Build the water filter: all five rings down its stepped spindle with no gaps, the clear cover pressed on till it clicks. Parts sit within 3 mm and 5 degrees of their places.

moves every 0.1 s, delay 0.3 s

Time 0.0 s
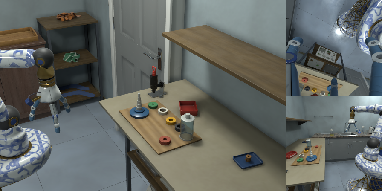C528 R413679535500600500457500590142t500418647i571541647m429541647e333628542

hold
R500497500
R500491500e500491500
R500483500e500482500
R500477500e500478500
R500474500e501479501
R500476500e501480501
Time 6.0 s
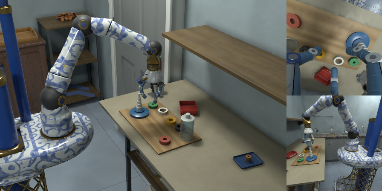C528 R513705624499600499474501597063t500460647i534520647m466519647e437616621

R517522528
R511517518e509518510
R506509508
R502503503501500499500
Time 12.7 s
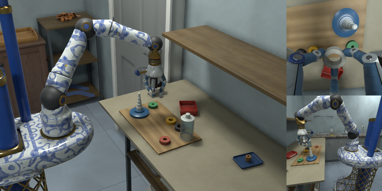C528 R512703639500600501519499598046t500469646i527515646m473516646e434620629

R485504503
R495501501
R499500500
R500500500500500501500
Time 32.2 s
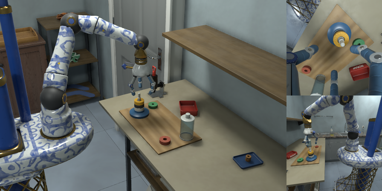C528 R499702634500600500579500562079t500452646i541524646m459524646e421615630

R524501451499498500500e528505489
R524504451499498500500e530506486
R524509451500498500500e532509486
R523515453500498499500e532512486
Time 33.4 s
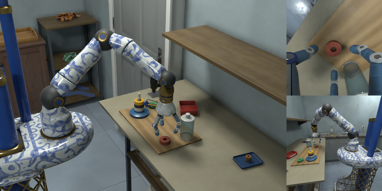C528 R525725581499600500573500568079t500452646i541524646m459524646e459628614

hold
hold
hold
R500501500t500501500i500499500m501500500
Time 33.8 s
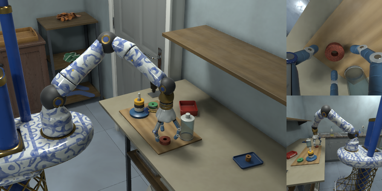C528 R526730580500600500573500568079t500452646i541524646m459524646e462632614

R500507500t500506500i495497500m505497500
R500514501t500512500i490494500m510494500
R500515501t500512500i490494500m510494500
R500511500t500512500i490494500m510494500
Rt500511500i490494500m510494500
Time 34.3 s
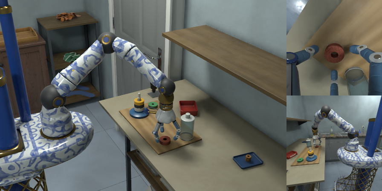C528 R526733580500600500573500568070t500457647i537522646m463522646e463633614

R500501500t500503499i497498499m503498499
Rt500507498i491495497m510495497
R500498500t500513495i484491493m517490493
R500489501t500516494i480489492m520488491
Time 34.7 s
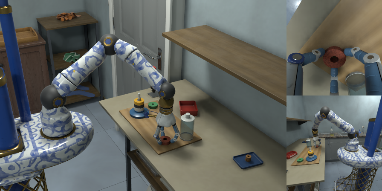C528 R526736580500600500573500568048t500469647i528516647m472516647e464634614

R499477502
R497463505m519489492
R495454509e480482504
R492454518
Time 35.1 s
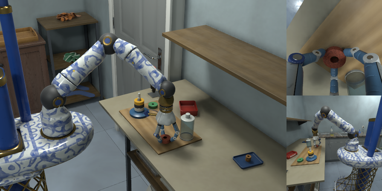C528 R526733581500600500573500568046t500470646i527515645m473515646e463633614

R488458526
R484464533
R481472539
R479481543e470489514
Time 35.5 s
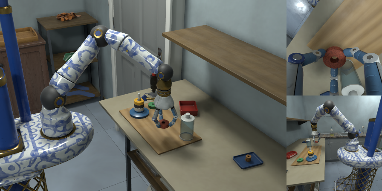C528 R522712588501600500573499568046t500470646i527515645m473515646e451623617

R478488545e471492516
R478494547e472494514
R477498547e474495512
R477500547e475497512
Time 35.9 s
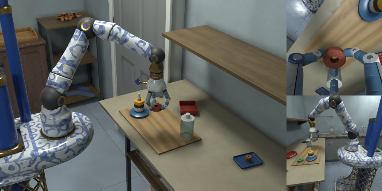C528 R514704604501600500573500568046t500470646i527515645m473515646e440618620

R477500547e477499511
R478499547e478500511
R478499544e480501510
R482500535
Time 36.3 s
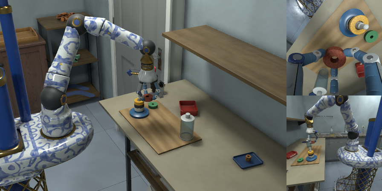C528 R503703627500600500573500568046t500470646i527515645m473515646e426615628

R488500525
R495500513
hold
R500500500
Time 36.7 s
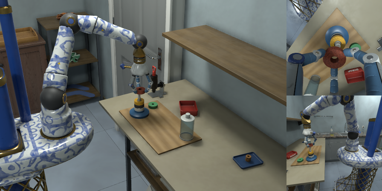C528 R495703641500600499573500568046t500470646i527515645m473515646e420616631

hold
R500501500
R500509499
R499518498
R499520499
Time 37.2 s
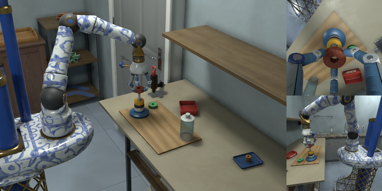C528 R495703643500600500573500568046t500470646i527515645m473515646e418616631

R500517500
R500513500
R500511499
R500511499e501505506
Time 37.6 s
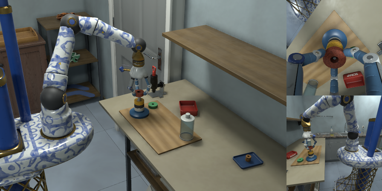C528 R494709643500600500573500568046t500470646i527515645m473515646e420617633

R500510500
R500506501
hold
hold
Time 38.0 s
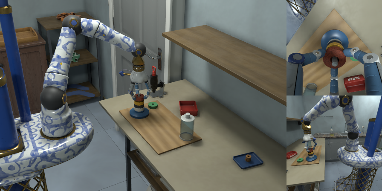C528 R494715643500600500573500568046t500470646i527515645m473516646e421619635

R500500500t500507498i490495497m510494497
R500499500t500501500i499500500m501500500
Rt500499500i501500500m499500500
Rt500498500i501501500m499501500
Rt500498500i501501500m499501500
Rt500498500i502501500m498501500
Rt500491500i508505500m492505500
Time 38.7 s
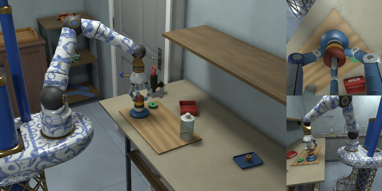C528 R494716643500600500573500568049t500468646i529516646m471516646e421620635

Rt500486500i512507500m488507500
Rt500487500
hold
R500494500500499500500
R501484501500498500500
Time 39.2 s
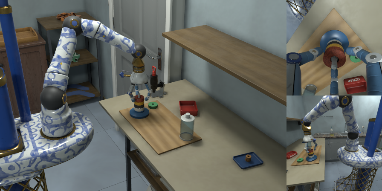C528 R494716643500600500573500568069t500457646i537521646m463521646e421620635

R504474503500493500500
R509469507500488500500
R514472512500484500500
R518480517500483500500
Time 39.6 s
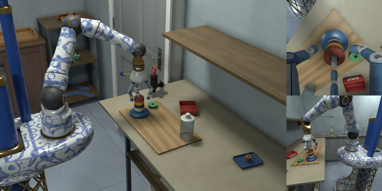C528 R495711643500600500571500570079t500452646i541524646m459524646e421618633

R520490519500483500500e517511508
R522497520500483500500
R522505520500483500500
R521514519501483500500
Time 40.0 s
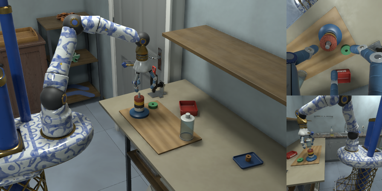C528 R500701648500600500556500583079t500452646i541524646m459524646e424618632

R518526516501486500500
R513538512501490499500
R508545508501494499500e511521512
R503547503
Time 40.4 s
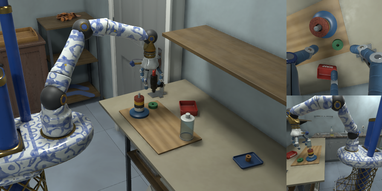C528 R509703657499600499532501595079t500452646i541524646m459524646e433625636

R501541501
R500530499
R499518499
R499507500
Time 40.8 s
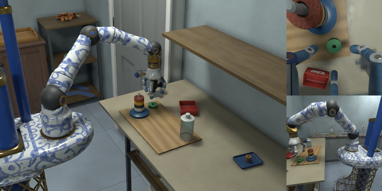C528 R513721661499600500522500597079t500452646i541524646m459524646e439634640

R500501500
hold
hold
R500504500t500506500i495497500m505497500
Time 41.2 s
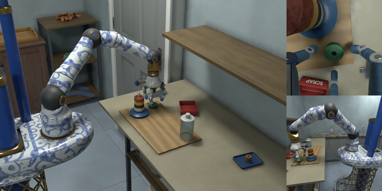C528 R513730661500600500523500597079t500452646i541524646m459524646e441637642

R499512500t500512500i490494500m510494500
R499515499t500512500m510494500
R500513499t500512500i490494500m510494500
R500507499t500511500i490494500m510494500
R500503500t500501500i498499500m502499500
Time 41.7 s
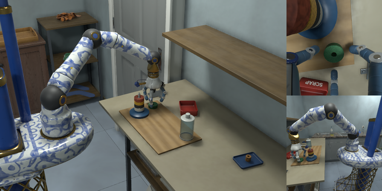C528 R513733661500600500523500597071t500457646i538522646m462522646e441638642

Rt500506498i492495497m509495497
R500500500t500512496i484491494m516491494
R500493500t500517494i480489492m520488491
R500481500m519489492e495494500
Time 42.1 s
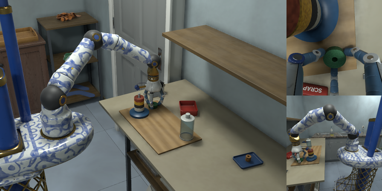C528 R513736660500600500523500597049t500468646i529516646m472516646e442639643

R499467499
R497456498i482489493
R495450495
R492449493
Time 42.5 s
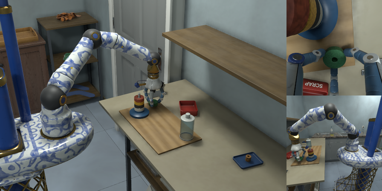C528 R513731660500600500523500597046t500470646i527516645m473515646e441638643

R488454488e483478487
R482463483
R475476478499500501500
R470490473
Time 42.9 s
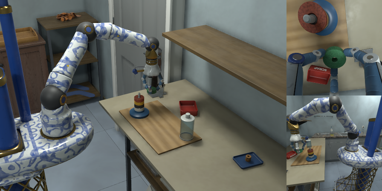C528 R510708657501600501523499597046t500470646i527516646m473515646e434625636

R472499473
R477504478
R486504487
R494502495
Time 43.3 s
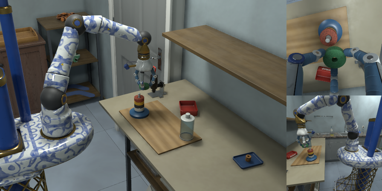C528 R500702648500600501523499597046t500470646i527516646m473515646e425617630

Ri482488492
hold
hold
R500503499e500502505
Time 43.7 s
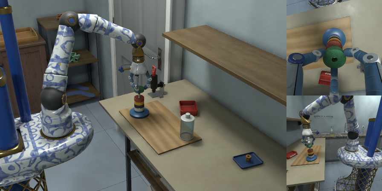C528 R495703643500600500523500597046t500470646i527516646m473515646e421612625

R500508499
R500510500
R500510500
R500510499
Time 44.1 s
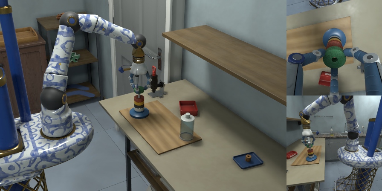C528 R495704643500600500523500597046t500470646i527515646m474515646e421613626

R500510499
R500509500
R500509500
R500507500
